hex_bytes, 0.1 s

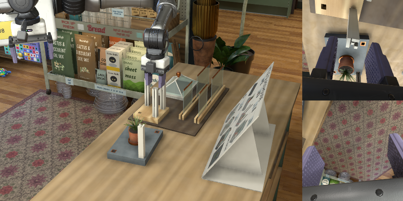R -358 450 1136, 0 100 0, -96 0 -29, 94. L 10 661 1385, 0 100 0, 90 0 -44, 42. Base. Camera 840, 0 47 88, 100 1 0

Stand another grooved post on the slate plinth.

8008008008008008000008037FF8748008008008C9800800800
